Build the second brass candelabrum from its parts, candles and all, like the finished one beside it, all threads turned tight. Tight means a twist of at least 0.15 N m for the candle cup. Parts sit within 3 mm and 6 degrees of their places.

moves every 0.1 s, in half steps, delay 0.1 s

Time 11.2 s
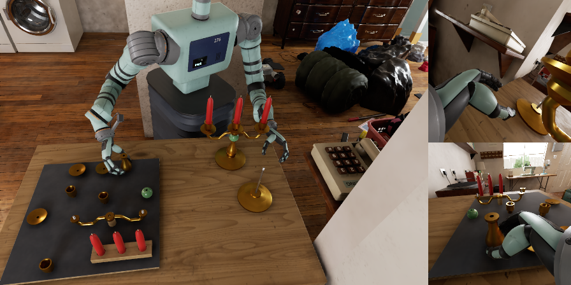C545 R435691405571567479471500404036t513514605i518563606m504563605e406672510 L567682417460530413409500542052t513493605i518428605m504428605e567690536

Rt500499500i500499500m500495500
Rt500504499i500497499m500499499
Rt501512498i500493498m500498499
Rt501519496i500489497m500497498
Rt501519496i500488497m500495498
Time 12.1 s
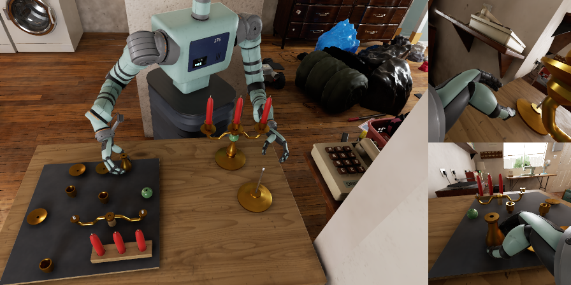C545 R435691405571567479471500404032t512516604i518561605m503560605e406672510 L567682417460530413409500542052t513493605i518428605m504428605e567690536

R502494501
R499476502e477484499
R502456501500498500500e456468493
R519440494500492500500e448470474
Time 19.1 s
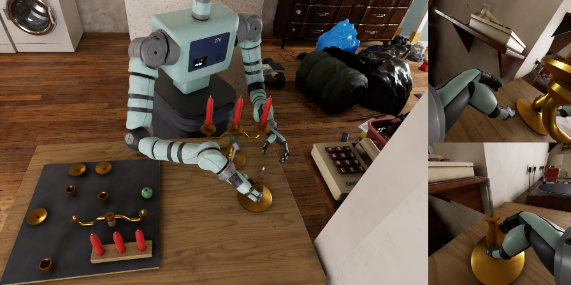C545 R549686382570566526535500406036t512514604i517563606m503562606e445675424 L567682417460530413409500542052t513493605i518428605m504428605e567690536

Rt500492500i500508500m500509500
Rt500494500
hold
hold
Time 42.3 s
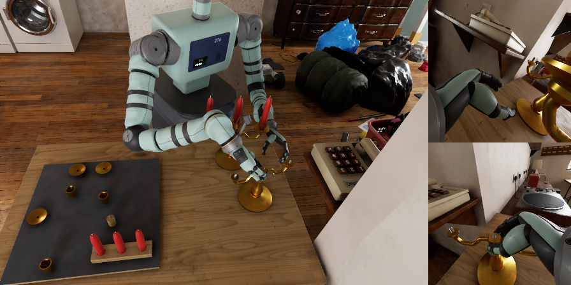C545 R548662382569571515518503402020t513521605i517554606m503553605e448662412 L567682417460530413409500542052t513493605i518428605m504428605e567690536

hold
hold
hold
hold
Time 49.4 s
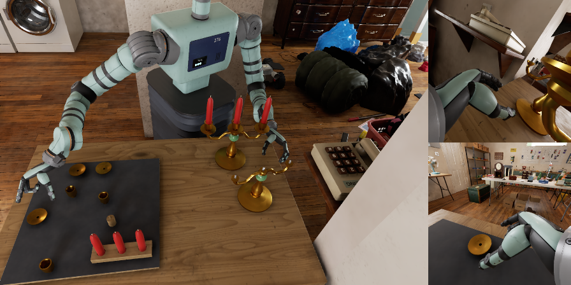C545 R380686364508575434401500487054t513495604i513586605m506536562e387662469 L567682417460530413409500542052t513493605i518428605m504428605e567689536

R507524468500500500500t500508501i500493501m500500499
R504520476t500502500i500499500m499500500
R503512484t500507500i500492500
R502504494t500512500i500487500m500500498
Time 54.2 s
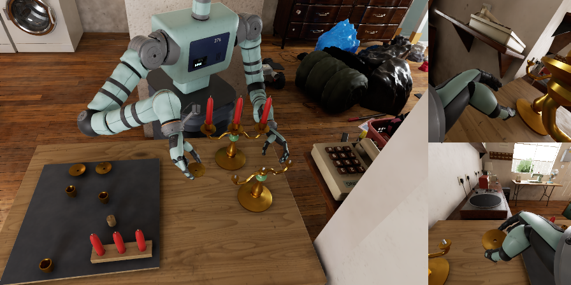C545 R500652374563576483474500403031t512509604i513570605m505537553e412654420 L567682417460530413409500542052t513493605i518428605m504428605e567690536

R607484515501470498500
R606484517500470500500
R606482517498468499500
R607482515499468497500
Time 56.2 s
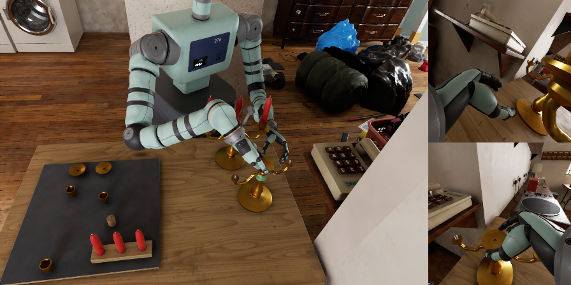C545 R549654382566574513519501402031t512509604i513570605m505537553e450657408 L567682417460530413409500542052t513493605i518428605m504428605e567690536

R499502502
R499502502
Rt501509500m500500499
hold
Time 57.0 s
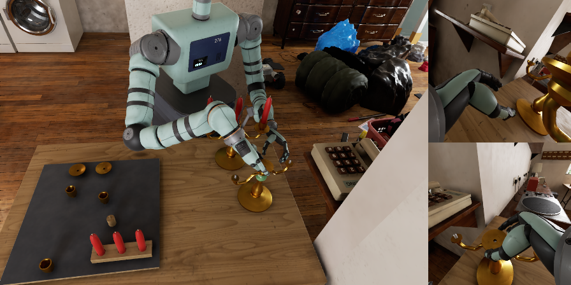C545 R549656382566574513519501402032t512509605i513570605m505537552e449657409 L567682417460530413409500542052t513493605i518428605m504428605e567690536

R499506504
R499506504
R499506502
hold
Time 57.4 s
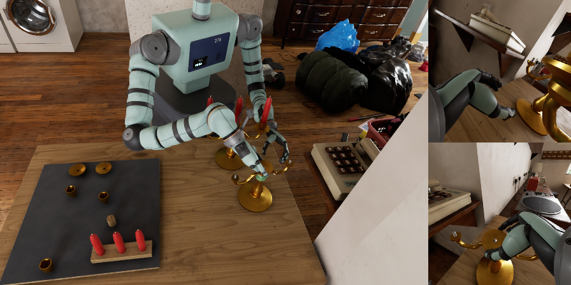C545 R549657382566574513519501402032t512509605i513570605m505537552e449658409 L567682417460530413409500542052t513493605i518428605m504428605e567690536

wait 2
Rt501505500i500496500
Rt499500500i500499500
Rt500499500i500501500
Rt500498500i500502500
Rt500498500i500502500
R501498504t500497500i500503500
Rt500493500i500507500m500499504
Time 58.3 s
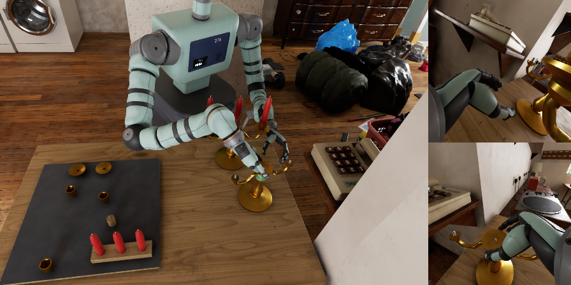C545 R548658382566574513519501402035t512507605i513572605m505537552e449659410 L567682417460530413409500542052t513493605i518428605m504428605e567690536

Rm500500505
Rm500500505
Rm500500505
Rm500500505
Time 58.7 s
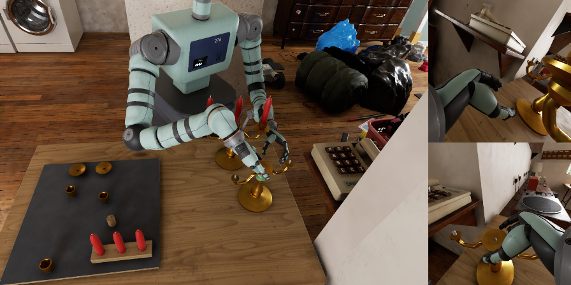C545 R549658382566574513519501402044t512501605i513578605m505537557e449659410 L567682417460530413409500542052t513493605i518428605m504428605e567690536

hold
Rm500500503
hold
hold
R482476498 L498498495500510500500
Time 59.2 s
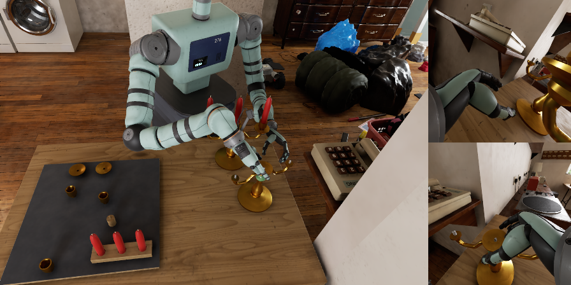C545 R549658382566574513519501402045t512500605i513579605m505537562e449659410 L567682417460530413409500542052t513493605i518428605m504428605e567690536

R460458495501500503500 L496500486497518501500
R432466494502504507500 L496500482497524501500
R407484494502510513500 L494500479499526502500
R396498494501512517500 L494500479499526502500
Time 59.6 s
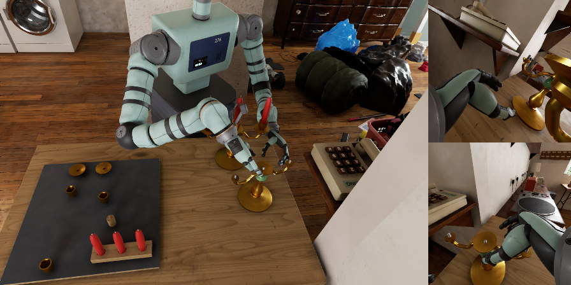C545 R540653381564576513517502402045t512500605i513579605m505537562e442655408 L566683414450528418415500552052t513493605i518428605m504428605e575686534

R394506496502512520500 L494500479497526501500
R394510494501514522500 L494500479497528501500
R394512494501514522500 L494500479499528502500
R394512494503514522500 L497500478499526502500
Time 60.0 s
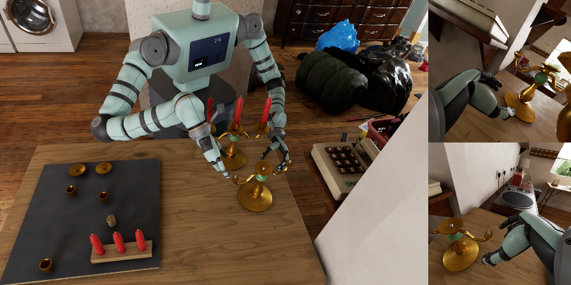C545 R517654379554584507507504400045t512500605i513579605m505537562e424649410 L564683409434527430427500568052t513493605i518428605m504428605e589677528

R394512496503514522500e427464528 L497500478499526502500
R394512496502512520500e431468536 L494500479499528502500
R394512494501512522500e432464538 L494500475497526501500
R394512494501514522500e438464540 L492502461497520503500
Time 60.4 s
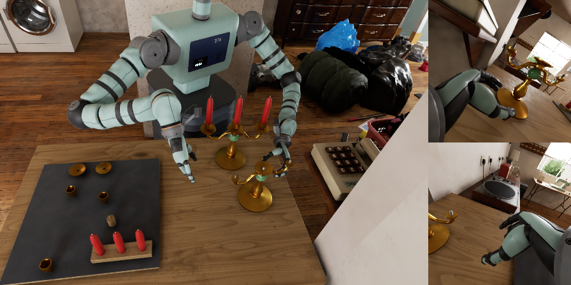C545 R493658377542591504496506400045t512500605i513579605m505537562e407641416 L562684404421525444442499582052t513493605i518428605m504428605e601662518

R394512494501514522500e443470544 L488502449499514504500
R394512494501514522500e450480546 L483502444
R393512493501514522500e456490548 L480500442499502502500
R392512495501514522500e463494547 L472500452500500500500
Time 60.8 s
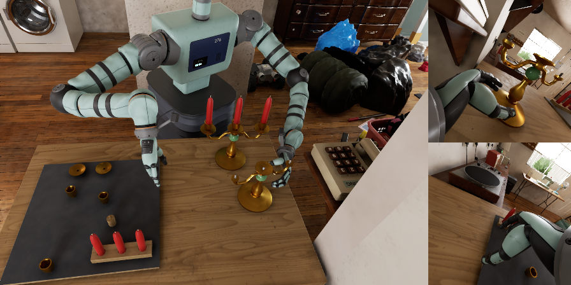C545 R470661375528596501486505401045t512500605i513579605m505537562e394635426 L560685394415522453452500588052t513493605i518428605m504428605e599651502

R394512496501516522500e467502546 L466500463501498496500
R394512494501516522500e472508545 L465500473504498495500
R394512494501514522500e477510543 L466498482504500493500
R398520495502514520500e482514540 L479498493
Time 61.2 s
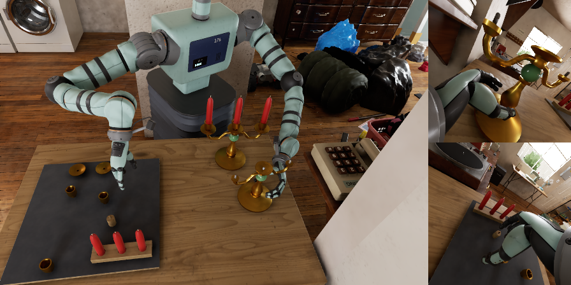C545 R446664372513599500475503403045t512500605i513579605m505537562e386636437 L554686384415524453452500588052t513493605i518428605m504428605e591649492

R406528496502512520500e488518536
R439534498502508513500 L499496502
R472538501500506506500
R491526501499502504500
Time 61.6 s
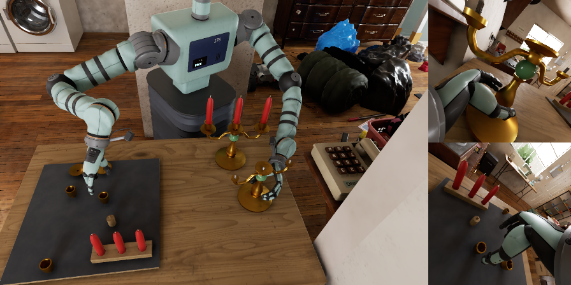C545 R427670371501600501467501406045t512500605i513579605m505537562e383640445 L551686383415526454452499588052t513493605i518428605m504428605e589649490

hold
hold
hold
hold
hold
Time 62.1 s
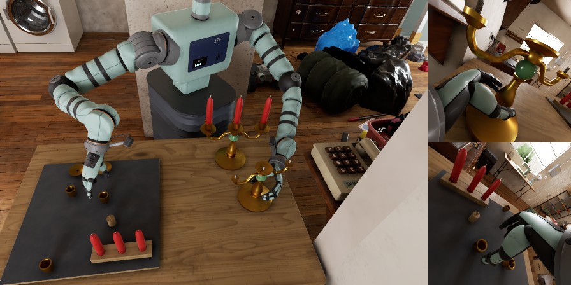C545 R426674371500600500466500406045t512500605i513579605m505537562e383641446 L551686383415526454452499588052t513493605i518428605m504428605e589649490

hold
L499496504
hold
L501496504
hold
R501500503t500502500i500497500 Lt500498500i500503500m500503500
R501520504t500507500i500492500 Lt500496500i500505500m500505500
R501538504501502498500t500511500i500488500 Lm500505500
R502546505t500510500i500494500 Lt500496500i500505500m500505500
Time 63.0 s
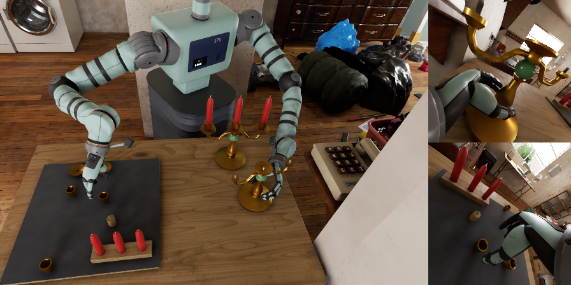C545 R426676371499600500466500406042t512502605i513576605m505537562e383643447 L551686383415526454452499588049t513492605i518430605m504431605e589649491

R503546503498500499500t500503500i500495500 Lt500496500i500505500m500505500
R501536503t500501500i500497500 Lt500496500i500505500m500505500
R499524504t500501500 Lt500496500i500505500m500505500
R499512504t500503500 Lt500499500i500505500m500505500
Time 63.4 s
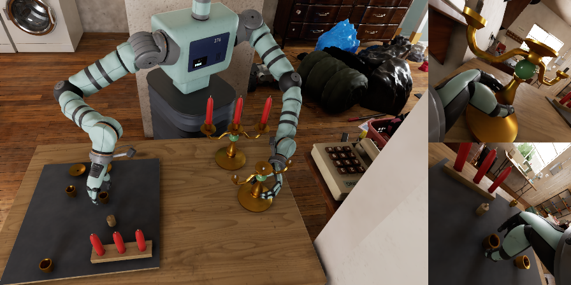C545 R427686371500600500466500406030t512510605i513567605m505537562e384648449 L551686383415526454452499588039t513487605i518436605m504437605e589649491

Rt500502500i500496500 Lt500501500i500505500m500505500
Rt501508499i501491499m500500498 Lt500499500i500501500m500501500
Rt500501500i500501500m500499500 Lt500491499i500504499m500502499
Rt500502500i500498500m500500501 Lt501483497i500508498m500504498
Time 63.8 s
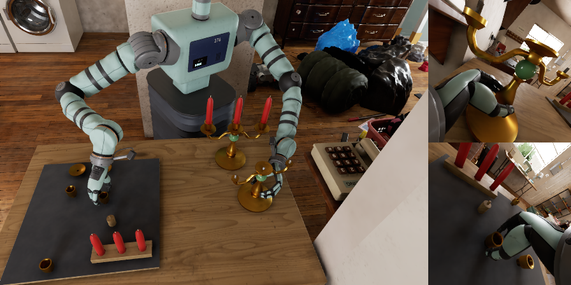C545 R426688371500600500466500406025t513513605i513563605m505537562e385649450 L551686383415526454452499588036t513488605i518440606m504440606e589649491

Rt500504500i500496500m500500501 Lt501479495i500512496m500507497
R501496503i500495500 Li499512497
Rt500505500i500495500 Lt502480496i499513497m500508498
Rt500505500i500496500
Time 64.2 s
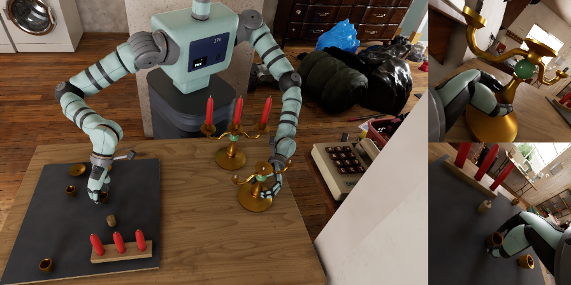C545 R426688371500600500466500406017t513518604i513559605m505536562e385649450 L551686383415526454452499588032t512485604i518441605m503440605e589649491

Ri500495500
Rt500502499i500498499
Rt500506498i500494498m500500498
Rt501509498i501491498m500500497
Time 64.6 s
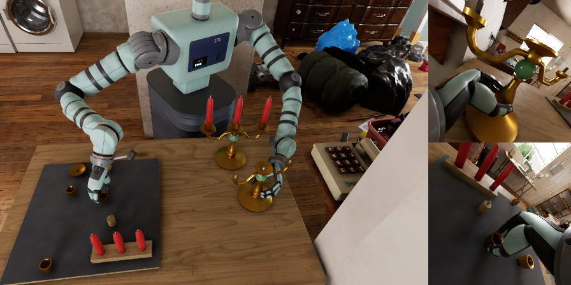C545 R427688371500600500466500406015t513519605i513557605m505536562e385649450 L551686383415526454452500588032t512485605i518441605m503440605e589649491

hold
Rt501509498i501491498m500500497
Rm500500497
hold
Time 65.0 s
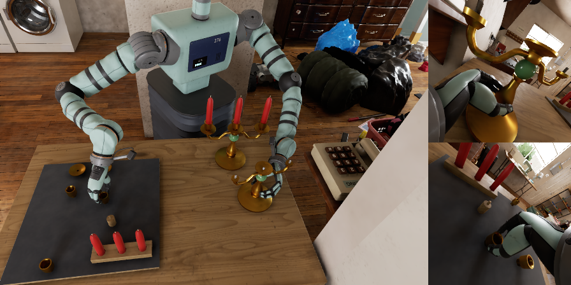C545 R427688371500600500466500406014t513520604i513556605m505537559e385649450 L551686383415526454452500588032t512485605i518441605m503440605e589649491

R501492503m500500497
R501474503
R503454503500498500500
R518440504500490500500m500500498
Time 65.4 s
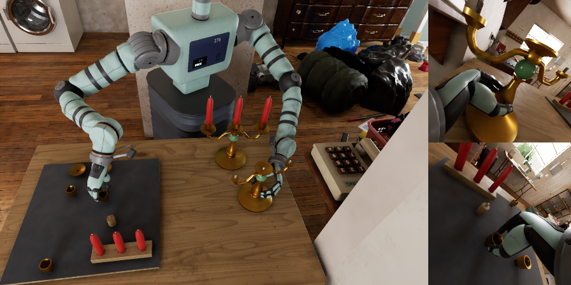C545 R427685371500600500466500406014t513520604i513556605m505537556e384648449 L551686383415526454452500588032t512485605i518441605m503440605e589649491

R538436507500482500500
R557450507500472500500
R569468509500466500500m500501498
R575474509500464500500
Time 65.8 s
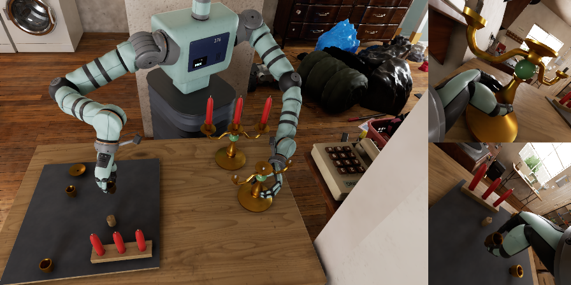C545 R436674372500600500482500402014t513520604i513556605m505537554e384642444 L551686383415526454452500588032t512485605i518441605m503440605e589649491

R575474509500462500500
R575474509501462498500e518498466
R575476511501462498500
R575476509499462497500
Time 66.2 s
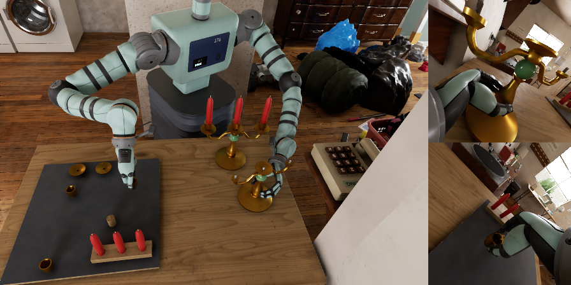C545 R453670373500600500510500401014t513520604i513556605m505538553e387640437 L551686383415526454452500588032t512485605i518441605m503440605e589649491

R575474509499462497500
R575474509501464498500
R575474509501464498500
R575476509501462498500e538502458
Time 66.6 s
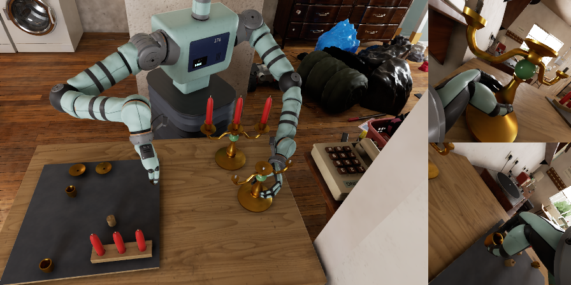C545 R469665375500600500537500407014t513520604i513556605m505538553e393637428 L551686383415526454452500588032t512485605i518441605m503440605e589649491

R575476509501462498500e544510458
R575476509499462497500
R575474509499462497500
R575474509501462498500
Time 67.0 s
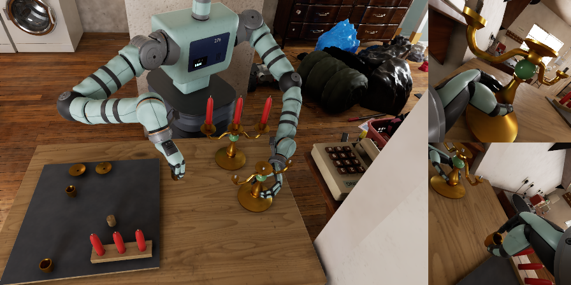C545 R485660376501600500562500422014t513520604i513556605m505538553e402637419 L551686383415526454452500588032t512485605i518441605m503440605e589649491

R575474509501462498500
R575474509499464497500e565516463 Lt503479495
R575476509499464497500e571518465
R576476511501462498500e575512466
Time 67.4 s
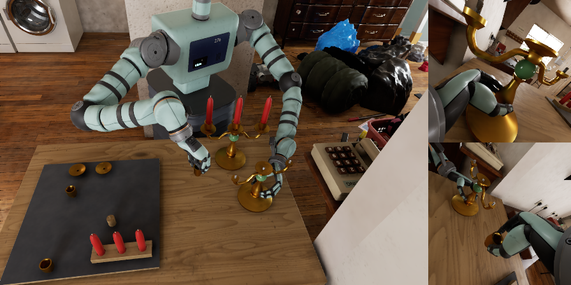C545 R502656378501600501582499442014t513520604i513556605m505538553e414638410 L551686383415526454452500588032t513485605i518441605m503440605e589649491

R575476511500462500500t500509499e576508469
R575474509498464499500
R575474509499464497500
R575474511501462498500
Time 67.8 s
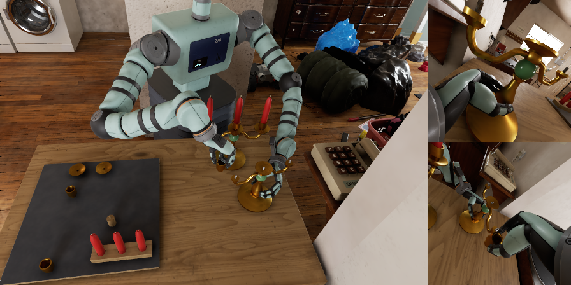C545 R519651379501600501595500468015t512520605i513556605m505538553e431640403 L551686383415526454452500588032t513485605i518441605m503440605e589649491

R573476510501462498500
R573476510499464497500
R575476511498464499500
R575478511498464499500
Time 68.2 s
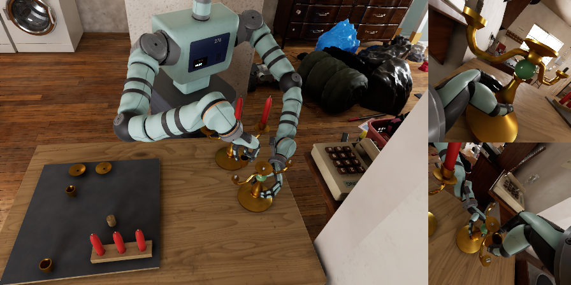C545 R535647381501600501600499496015t512520605i513556605m505538553e448638400 L551686383415526454452500588032t513485605i518441605m503440605e589649491

R571486509499468497500
R554506508499480497500
R536522506500492500500
R515516505500498500500e522516510
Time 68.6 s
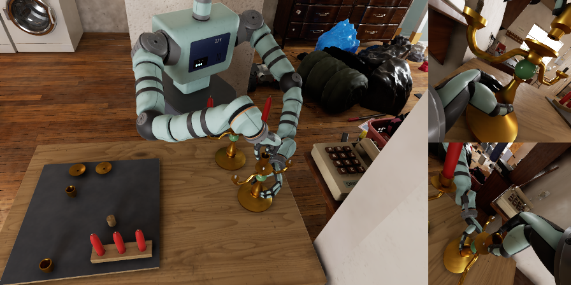C545 R549647382501600502599499516014t512520605i513556605m505538553e464635400 L551686383415526454452500588032t513485605i518441605m503440605e589649491

R503502503
hold
hold
R499498504
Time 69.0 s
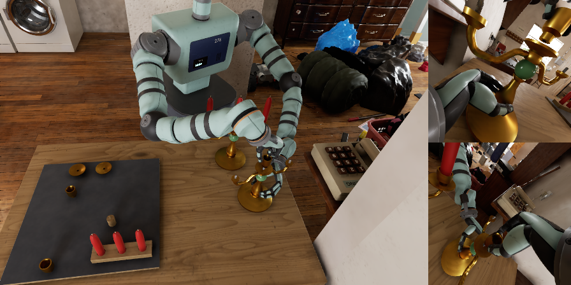C545 R550648382501600502599499516014t512520605i513556605m505538553e467637401 L551686383415526454452500588032t513485605i518441605m503440605e589649491

R499502504499500502500
R501504503499500504500
R501504503
R501502504
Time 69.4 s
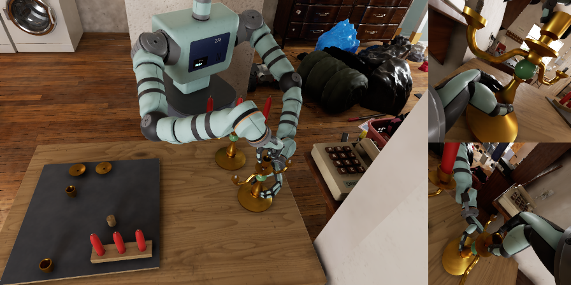C545 R550649382499600501599500516014t512520605i513556605m505538553e467637401 L551686383415526454452500588032t513485605i518441605m503440605e589649491

R499502504
R499502502
R499502502
R499502504
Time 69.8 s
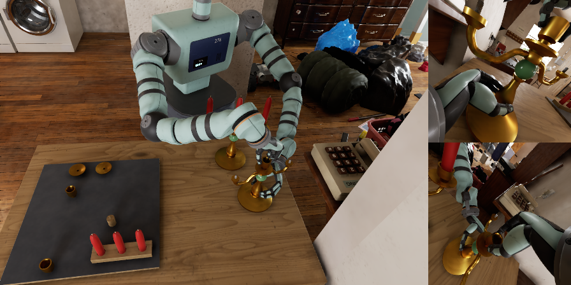C545 R550651382499600501599500516015t512520605i513556605m505538553e467638401 L551686383415526454452500588032t513485605i518441605m503440605e589649491

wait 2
Rt501507499i501493499
Rt500499500i500501500m500500501
Rt499495500i500505500m500500502
Rt496496500i504504500m500500503
Rt490499500i510501500
